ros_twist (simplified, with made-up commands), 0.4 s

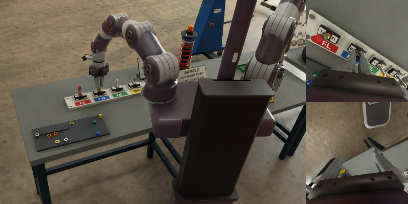R 269 -366 229, 0 0 -100, 0 100 0, 94. L 509 418 74, 1 1 -100, 68 -73 0, 14. Base. Camera -859 378 1013, 78 -15 -60, -12 -99 9

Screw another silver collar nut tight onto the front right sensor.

right_twist: {linear: {x: 0.000, y: 0.001, z: 0.000}, angular: {x: 0.00, y: 0.00, z: 0.00}}
right_gripper: {position: 0.094}
left_twist: {linear: {x: 0.001, y: 0.001, z: -0.001}, angular: {x: -0.01, y: 0.00, z: -0.01}}
left_gripper: {position: 0.029}
cmd_vel: {linear: {x: 0.000, y: 0.000}, angular: {z: 0.000}}
